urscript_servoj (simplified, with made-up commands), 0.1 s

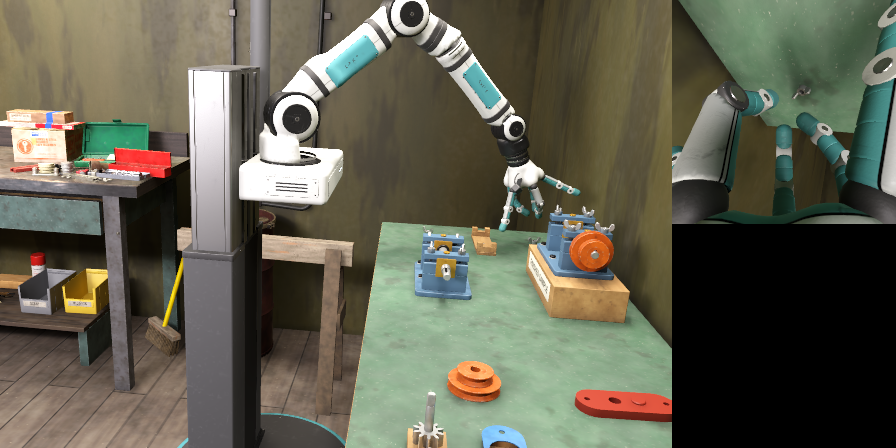R joints -23 42 94 -2 19 -84, 691 260 108, 39 15 -91, -31 95 2, 28, tips 0 -22 147, 110 -35 132, 12 18 147, -13 18 146, -113 -37 129. Torso joints 755. Base. Camera 339 -1459 528, -11 96 -28, 99 12 4
servoj([-0.3939, 0.7251, 1.6429, -0.0333, 0.3361, -1.4627])
rq_move(210)
set_thumb([0.000, -0.022, 0.147])
set_index([0.110, -0.035, 0.132])
set_middle([0.012, 0.018, 0.147])
set_ring([-0.013, 0.018, 0.146])
set_little([-0.113, -0.037, 0.129])
set_torso([0.755])
set_base([0.000, 0.000, 0.0000])

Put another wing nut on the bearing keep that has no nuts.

servoj([-0.4167, 0.8723, 1.3905, 0.0010, 0.5993, -1.4978])
rq_move(209)
set_index([0.114, -0.037, 0.128])
set_ring([-0.013, 0.018, 0.147])
set_little([-0.112, -0.036, 0.130])
